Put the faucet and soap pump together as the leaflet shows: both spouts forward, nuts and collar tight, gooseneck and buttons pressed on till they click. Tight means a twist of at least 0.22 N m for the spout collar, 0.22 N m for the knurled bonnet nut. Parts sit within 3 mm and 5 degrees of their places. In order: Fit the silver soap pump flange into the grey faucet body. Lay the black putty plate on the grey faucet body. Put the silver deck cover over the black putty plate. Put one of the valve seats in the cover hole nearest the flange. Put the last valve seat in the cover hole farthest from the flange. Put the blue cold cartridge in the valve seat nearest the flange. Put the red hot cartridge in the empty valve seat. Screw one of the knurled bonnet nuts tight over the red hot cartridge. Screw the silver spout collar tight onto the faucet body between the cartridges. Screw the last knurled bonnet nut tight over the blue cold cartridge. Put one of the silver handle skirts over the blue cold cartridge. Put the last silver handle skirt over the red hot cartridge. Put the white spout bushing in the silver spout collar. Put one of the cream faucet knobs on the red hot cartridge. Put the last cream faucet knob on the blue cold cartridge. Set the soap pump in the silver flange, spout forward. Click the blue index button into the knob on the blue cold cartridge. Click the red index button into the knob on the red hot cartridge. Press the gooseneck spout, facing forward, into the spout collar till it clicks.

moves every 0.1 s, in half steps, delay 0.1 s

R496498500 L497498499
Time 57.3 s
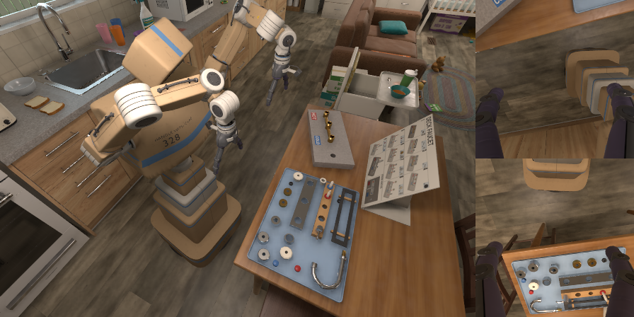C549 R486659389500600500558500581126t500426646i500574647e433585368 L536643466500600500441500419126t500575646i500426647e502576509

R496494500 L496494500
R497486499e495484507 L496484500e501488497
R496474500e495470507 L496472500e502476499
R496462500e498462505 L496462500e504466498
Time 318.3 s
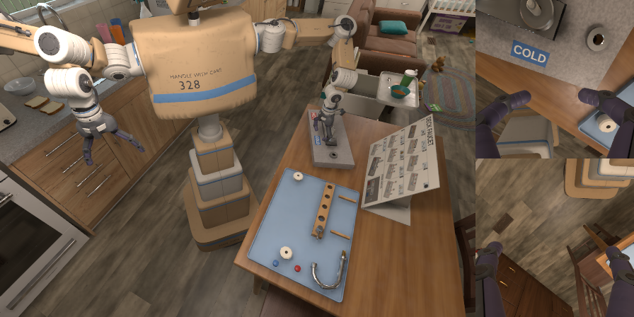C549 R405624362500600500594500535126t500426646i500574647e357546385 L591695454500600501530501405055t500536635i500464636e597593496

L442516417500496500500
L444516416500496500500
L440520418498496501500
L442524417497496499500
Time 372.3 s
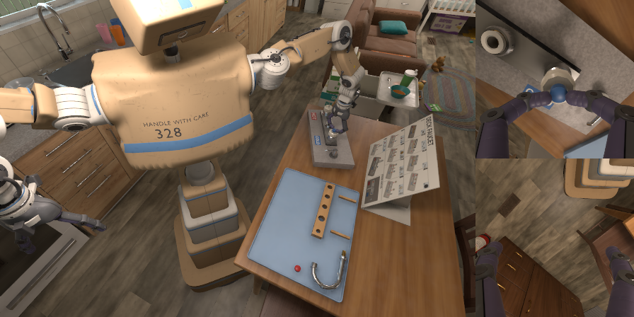C549 R400624299500600500594500535126t500426646i500574647e352546322 L613698469501600500551500414015t500520631i500489631e578583462

hold
L496498502
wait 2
L496498500t500490494i500515491
Lt500497499i500505498
L496498500498500501500t500501500i500499500
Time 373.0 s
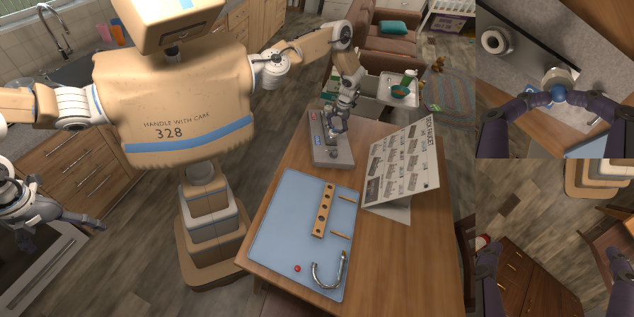C549 R400624299500600500594500535126t500426646i500574647e352546322 L613698469500600500551500414015t500521631i500489632e578582463

Lt500504500i500496500
Lt500506500i500493500
Lt500508500i500487500
Lt500501499i500490499
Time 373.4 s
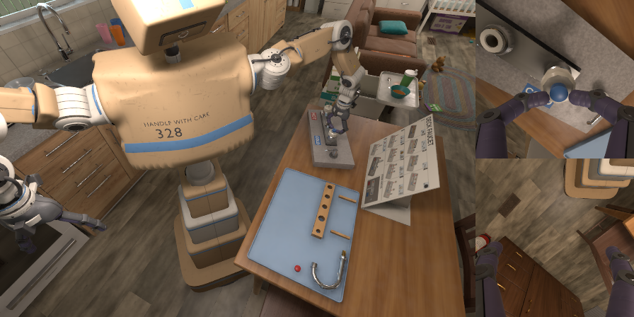C549 R400624299500600500594500535126t500426646i500574647e352546322 L613698469500600500551500414024t500525631i500485632e578582463

Lt500497499i500494499
hold
hold
L498492501
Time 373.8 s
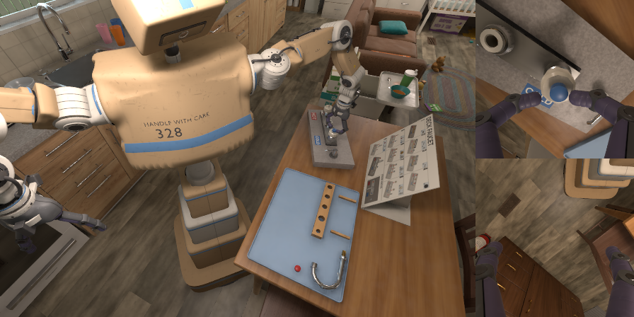C549 R400624299500600500594500535126t500426646i500574647e352546322 L613698469500600499551500414030t500524630i500477631e578582463

L498468501
L499452503502500499500
L499464503
hold
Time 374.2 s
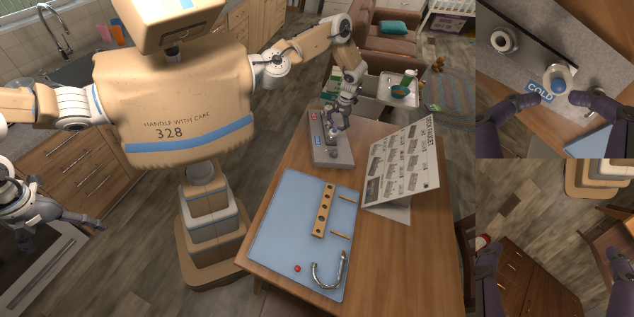C549 R400624299500600500594500535126t500426646i500574647e352546322 L613691470500600500551500414030t500523630i500477631e576578464

L498498501
hold
B501501500
B507507500
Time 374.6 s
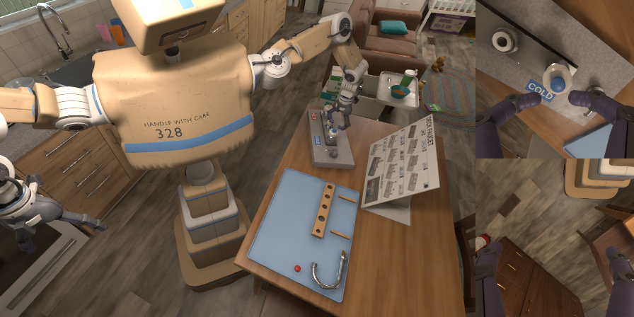C549 R400624299500600500594500535126t500426646i500574647e352546322 L614691469500600500551500414030t500523630i500477631e576577464

B514514499
B515516499
B510510500
hold
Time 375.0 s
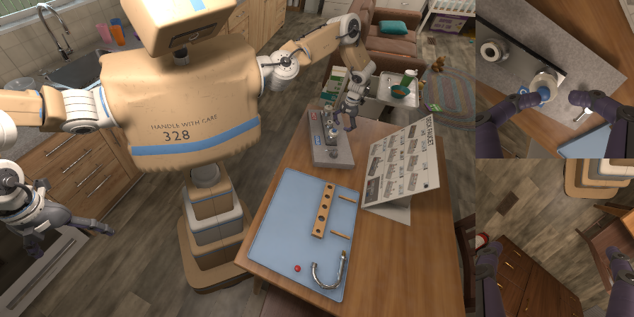C549 R408624296500600500594500535126t500426646i500574647e358546320 L621691466500600500550500414030t500523630i500477631e582577461

hold
hold
hold
hold
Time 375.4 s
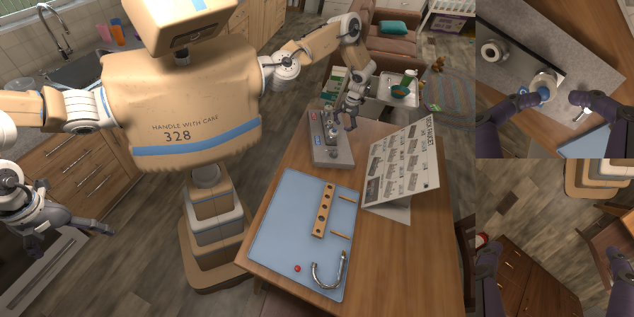C549 R406624296500600500594500535126t500426646i500574647e358546319 L620691466501600500551500414030t500523630i500477631e583577461

R502498499 L491504473t500502500i500498500
L477506444500498500500
L464508415500496500500
L457510392500496500500
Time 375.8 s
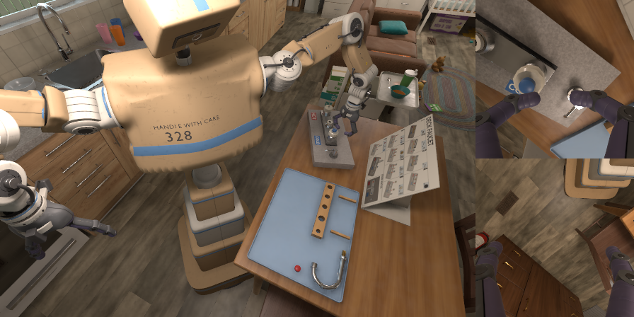C549 R407624296500600500594500535126t500426646i500574647e359546319 L618693458500600500552500414033t500525630i500476631e584577460

L453512380500496500500
L453512380500496500500e522524476
L453512380498496501500e525530470
L451512381498494501500e531534458
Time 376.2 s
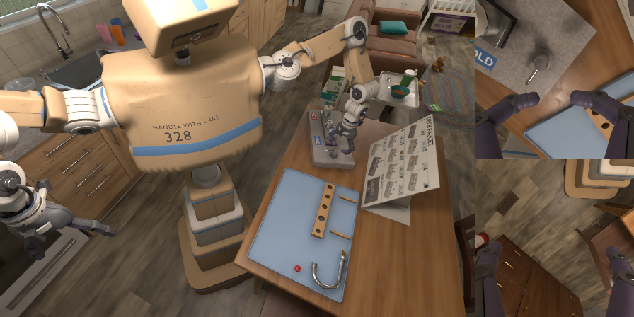C549 R407624296500600500594500535126t500426646i500574647e359546319 L608696431500600501554500416033t500525630i500475631e587579456

L448510383
L446510379500496500500
L446512379500496500500
L447512381500496500500
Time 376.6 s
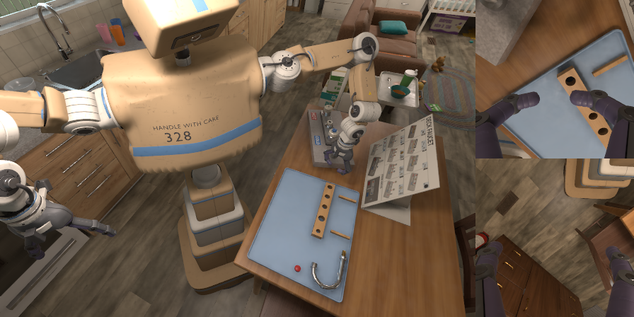C549 R407624296500600500594500535126t500426646i500574647e359546319 L597699405500600500557500418033t500525630i500475631e595587444

L445510382500494500500
L443510383500494500500
L442512384500496500500e505544378
L441512387500496500500e495534374
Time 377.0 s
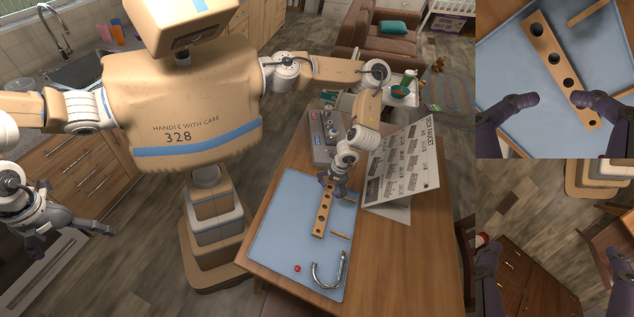C549 R407624296500600500594500535126t500426646i500574647e359546319 L585702378500600500560500420033t500525630i500475631e600598422

L440512385499496498500
L439512383499496498500
L437512384498496501500
L438514390498496501500
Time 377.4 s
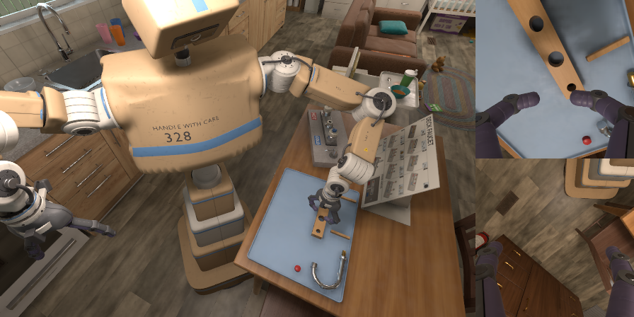C549 R407624296500600500594500535126t500426646i500574647e359546319 L573705353500600501563500422033t500525630i500475631e596606394

L437514388500494500500
L437514388
L435518389497496499500
L440518398497496499500
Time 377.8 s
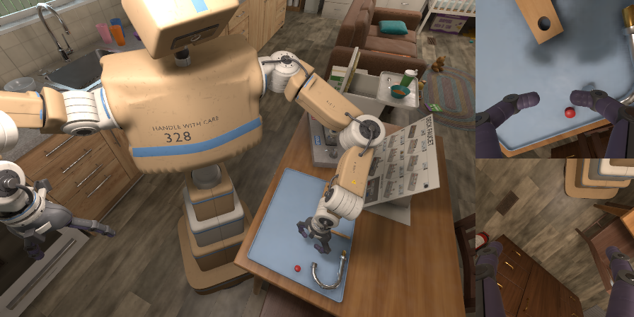C549 R407624296500600500594500535126t500426646i500574647e359546319 L559709328499600501565501424033t500525630i500475631e582612371

L451518422497496499500
L468516449
L486510476
L497502495
